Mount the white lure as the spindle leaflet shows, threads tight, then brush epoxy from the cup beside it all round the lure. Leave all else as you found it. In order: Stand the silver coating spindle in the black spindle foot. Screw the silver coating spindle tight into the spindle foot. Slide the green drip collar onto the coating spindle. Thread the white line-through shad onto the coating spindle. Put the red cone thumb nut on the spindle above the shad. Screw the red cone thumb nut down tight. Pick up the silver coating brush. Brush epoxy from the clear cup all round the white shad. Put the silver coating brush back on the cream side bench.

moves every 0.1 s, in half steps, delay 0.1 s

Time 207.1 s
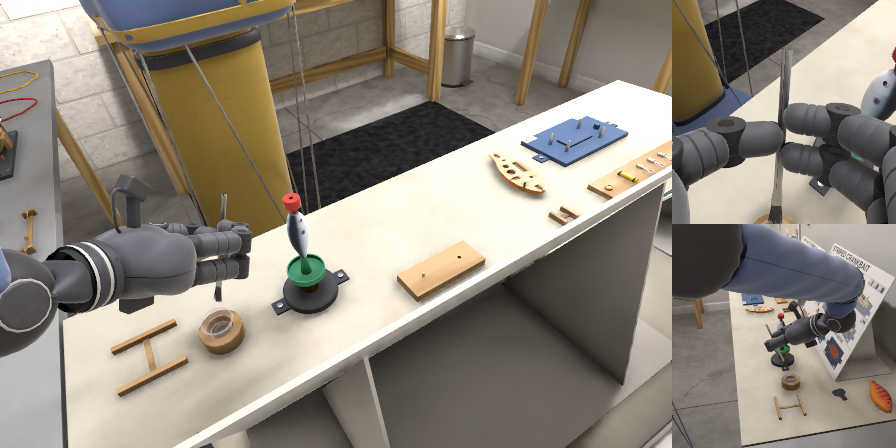C542 R455588346531553579593500463000t500488658i515509660m485508660e335489324

R496534493499500498500t500508496i500494497m500493497e515512496
R495532491e512514499
R495530489i500493496m500493496e514512498
R495526491e517510495
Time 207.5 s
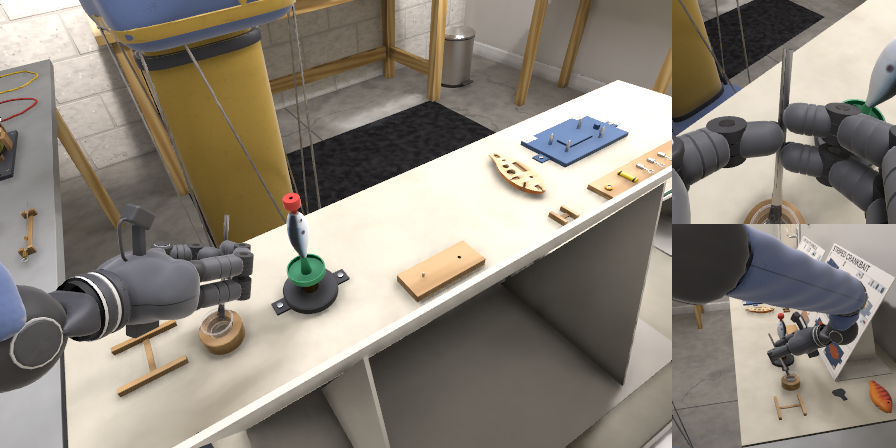C542 R454596344532553579593500463000t500488659i515509660m485508660e338491323

R495522491
R496522493
R497514497
R498502501
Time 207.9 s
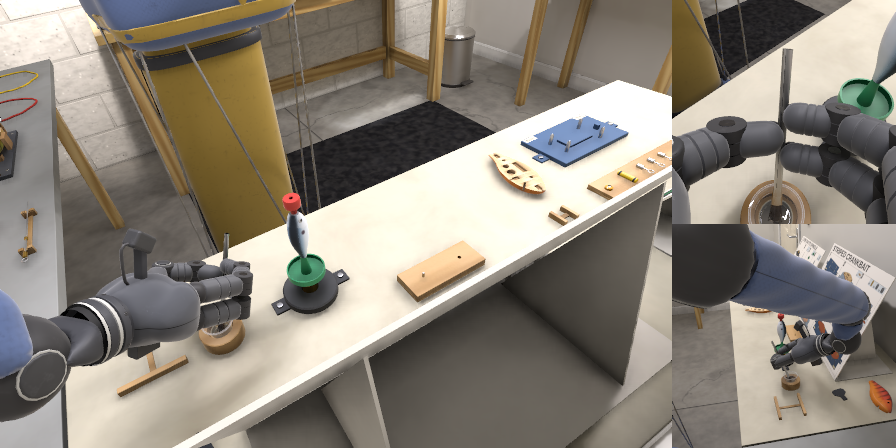C542 R453601342532553579593499463000t500488659i515509660m485508660e340493323

R501498502
R503494503
R507482509
R507470517
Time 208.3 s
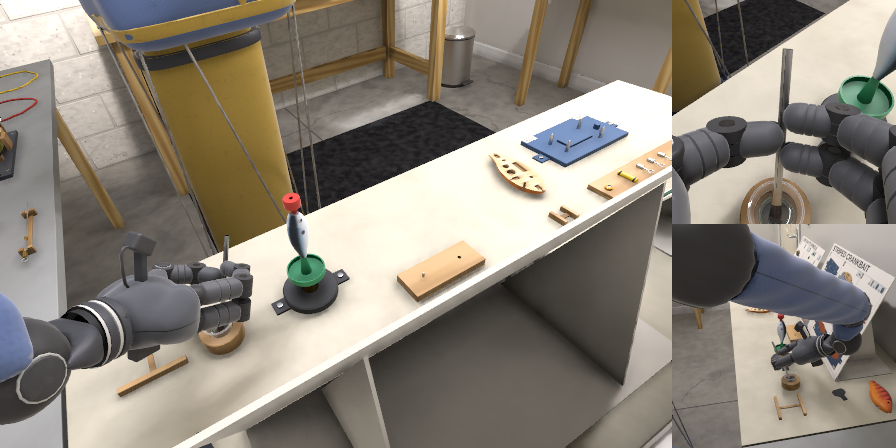C542 R453601342532553579593499463000t500488659i515509660m485508660e340493323

R506462521
R506456521
R509438516491502505500e478470504
R513416517480506510500e466448505
